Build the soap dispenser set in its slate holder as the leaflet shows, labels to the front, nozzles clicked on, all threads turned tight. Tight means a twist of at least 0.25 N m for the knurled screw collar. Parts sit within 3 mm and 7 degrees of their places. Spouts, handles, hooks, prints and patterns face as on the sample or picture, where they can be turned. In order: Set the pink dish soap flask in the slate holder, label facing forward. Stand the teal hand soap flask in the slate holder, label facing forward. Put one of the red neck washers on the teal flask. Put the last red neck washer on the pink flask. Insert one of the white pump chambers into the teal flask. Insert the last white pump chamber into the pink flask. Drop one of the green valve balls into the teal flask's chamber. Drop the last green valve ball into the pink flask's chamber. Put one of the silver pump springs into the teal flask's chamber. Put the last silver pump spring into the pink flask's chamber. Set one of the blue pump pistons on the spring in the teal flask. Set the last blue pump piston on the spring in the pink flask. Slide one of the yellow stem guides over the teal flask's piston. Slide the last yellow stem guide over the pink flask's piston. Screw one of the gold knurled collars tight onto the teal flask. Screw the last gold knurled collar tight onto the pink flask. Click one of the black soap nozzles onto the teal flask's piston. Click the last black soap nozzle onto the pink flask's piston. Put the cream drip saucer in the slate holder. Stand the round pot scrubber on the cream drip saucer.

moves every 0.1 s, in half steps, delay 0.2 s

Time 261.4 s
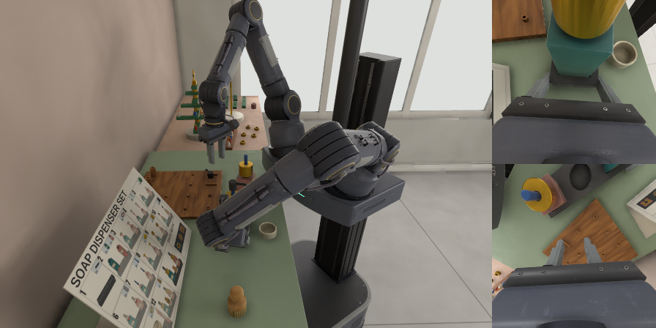C530 R475624474500600499438499421039e501516530 L489662419514576563598500478088e539564378

R474556589500526500500
R473562586500526500500
R477564577502524501500
R480568567502522501500
R485562548500516500500
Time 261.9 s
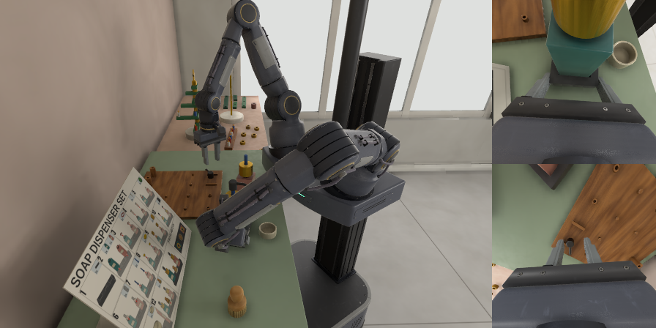C530 R467640499500600499420500440039e499518535 L489662419514576563598500478088e539564378

R492550529500510500500
R497530510
R500512503
hold
hold
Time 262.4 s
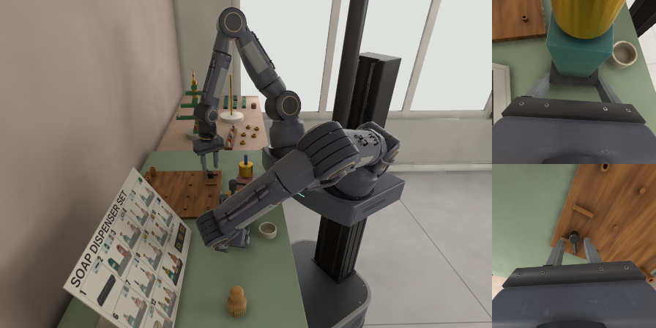C530 R465653508500600500414500448039e489523532 L489662419514576563598500478088e539564378

R503514500500498500500
R501528498
R500532500500498500500
R502526501
R502514501
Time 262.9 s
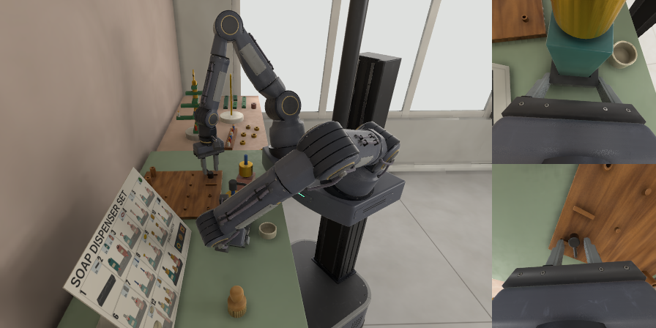C530 R465657507500600500415500448039e486525530 L489662419514576563598500478088e539564378

hold
hold
R502500501500500500474
hold
hold
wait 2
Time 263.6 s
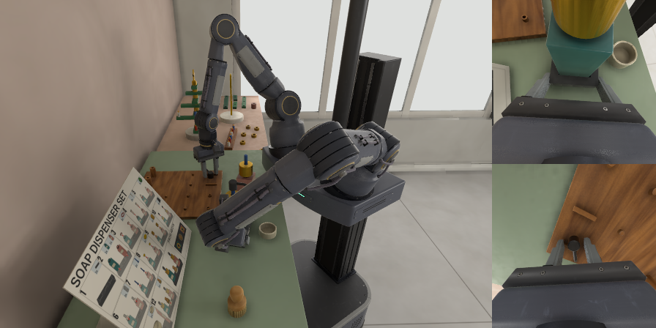C530 R464660507500600500415500447039e482528528 L489662419514576563598500478088e539564378

hold
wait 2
R503480500
R505460496500506500500
R514440488500524500500
R521428481500546500500
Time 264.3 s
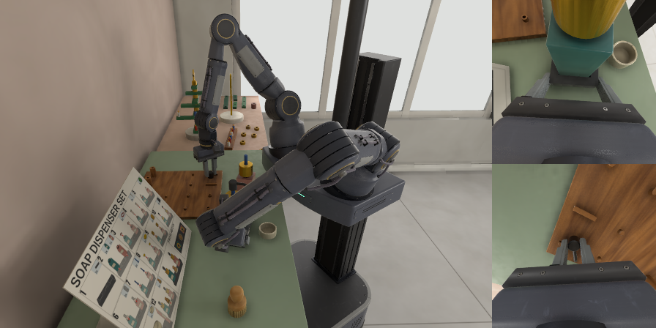C530 R465659507500600500415500447023e483527528 L489662419514576563598500478088e539564378

R527428475500564500500
R530434472500574500500
R532440469500576500500
R534442470500576500500
R535444468500576500500
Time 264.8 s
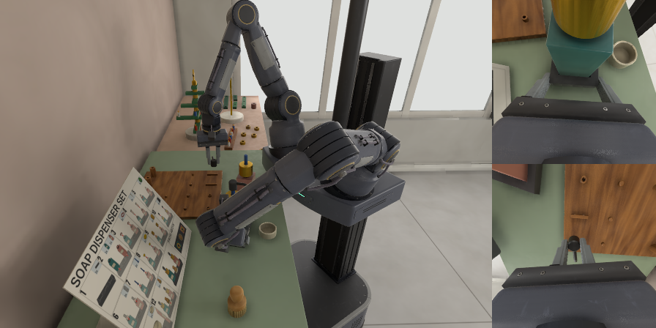C530 R469643503500600500402500481023e499517533 L489662419514576563598500478088e539564378

R537444465500580500500
R538448463498578499500
R538448463498580499500
R538450463498578499500
R539450462501580498500
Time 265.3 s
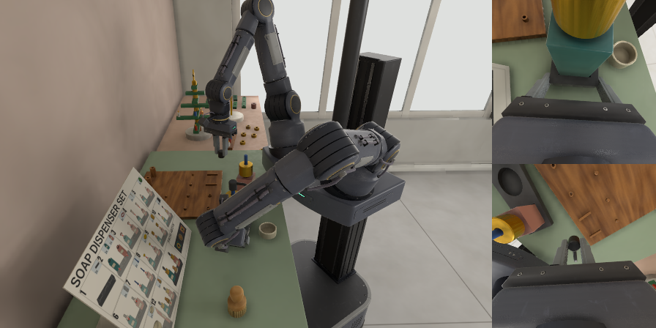C530 R478627493499600500416499554023e512513538 L489662419514576563598500478088e539564378

R539452462501578498500
R542452458500578500500
R543456460500578500500
R546460456498578499500
R547472455498566499500
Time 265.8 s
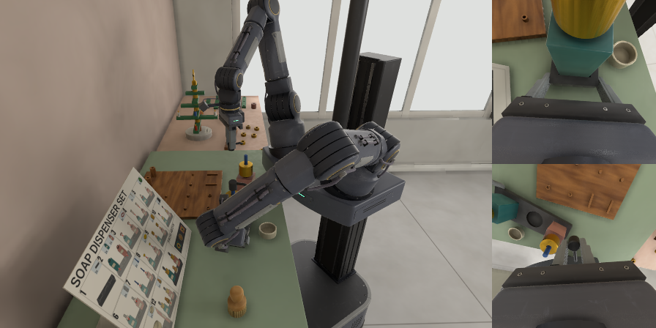C530 R487616484500600501464499593023e517513542 L489662419514576563598500478088e539564378

R548486453500554500500
R535506468500534500500
R519522484
R508520496498504499500
hold
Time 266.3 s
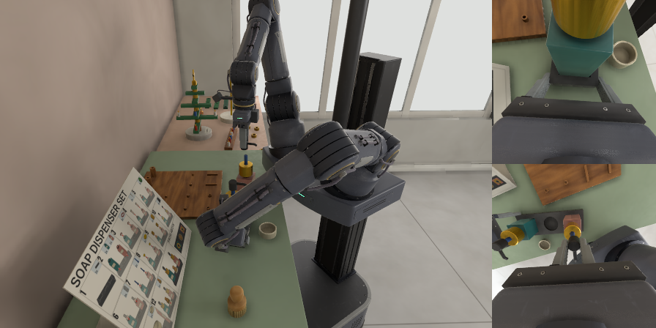C530 R499609471500600501522499597023e516512537 L489662419514576563598500478088e538564378

hold
hold
R502502501
R502504501
R502508501
R502508501
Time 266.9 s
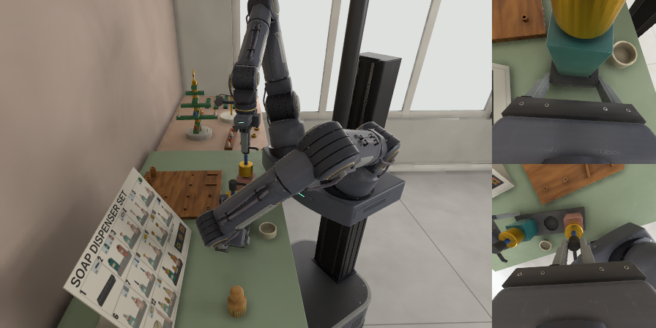C530 R500612471500600500524500597023e516512535 L489662419514576563598500478088e538564378

R502508501
R502508501
R502508501e505498489
R500508503e505498489
R502508501e501498491
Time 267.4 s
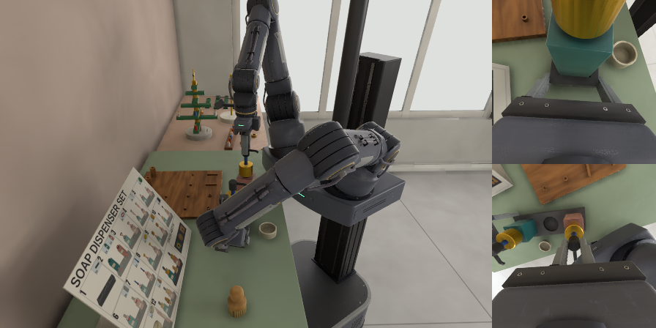C530 R500615471500600500524500597023e515512534 L489662419514576563598500478088e539564378

R502510501e496500492
R502510501e497500490
R503512502e497500490
R503514502e495500489
R502516504e495500487
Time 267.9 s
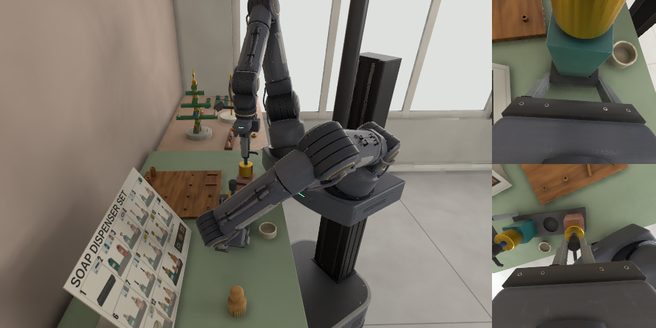C530 R500616470500600500524500597023e516511532 L489662419514576563598500478088e538564378

R502520504
R504522505
R503524507
R501524506
hold
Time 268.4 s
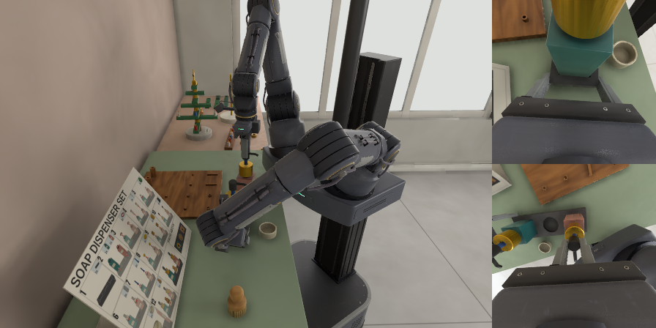C530 R500617470500600500524500597023e515511531 L489662419514576563598500478088e538564378

R502518504
R504512505
R502508504
R502504504
R503500502
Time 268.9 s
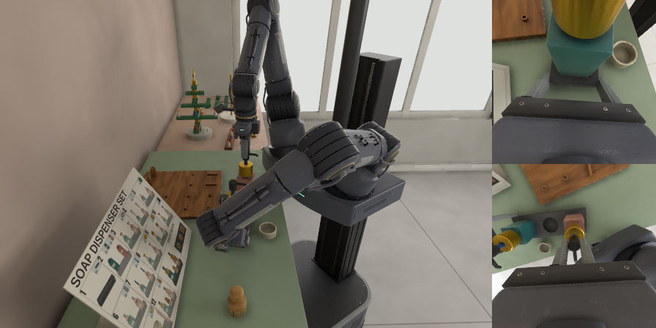C530 R500618470500600499524500597023e515511531 L489662419514576563598500478088e538564378

R503498502
hold
R502498501
hold
R502498501
R502498501499500502510 L502498501500500500522
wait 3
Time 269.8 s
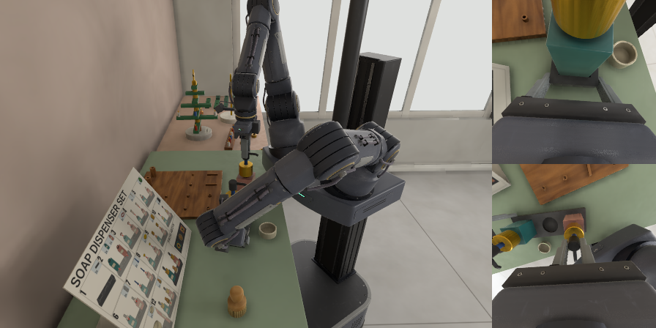C530 R500617471500600500524500597023e516511531 L489662419514576563598500478088e539564378

hold
hold
R502490501 L499492494
R502474501 L497476483
R496454509 L494454467
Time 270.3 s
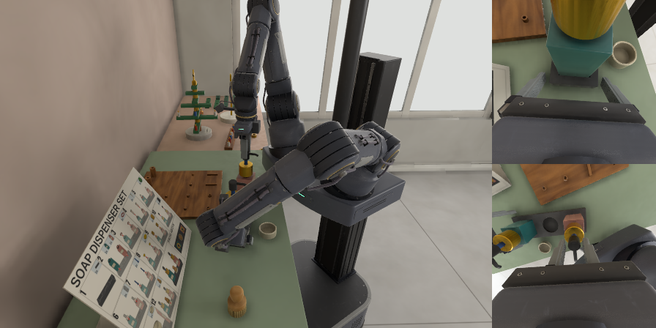C530 R500617471500600500524500597033e516511531 L489662419514576563598500478110e539564378

R487438525 L492434455
R475434546 L493416468493506503500
R464444565 L499404502482514505500
R453456580 L507398532473520508461
R449470586 L519406550469524510500
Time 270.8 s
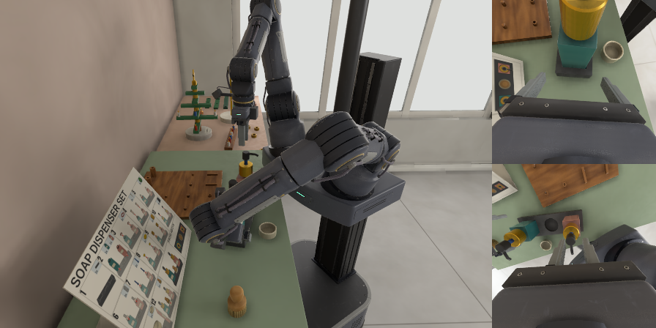C530 R497606475500600499524501597033e519513543 L487649411514577562597500477110e542558378

R448480588 L528410557468526511500
R447486590 L537412558466528513500
R451492583 L546418552468526514500
R453494580 L560422547470526515500
R462500564 L572432536471526516500
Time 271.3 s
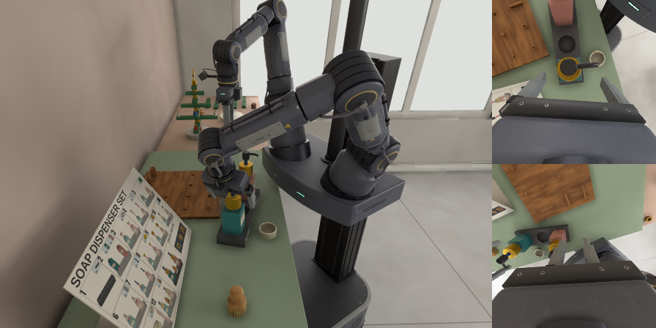C530 R484598497500600499524501597033e526517560 L492625423516592535590500457100e551533393

R474504543 L584446523473526518500
R487506522 L583484507476524517500
R496502509 L573532493478520517500
L550574489485514511500
L526600494494508505500
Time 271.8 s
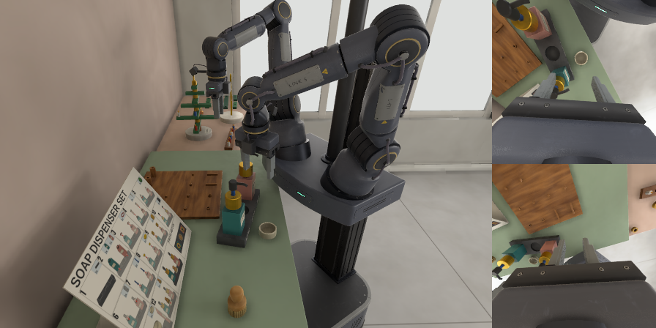C530 R475598511500600499524501597033e530519564 L509610431507599509579500439071e574517405

L508612499
L503618500500500500500
L500612500
L502608501
L503590500e416536512
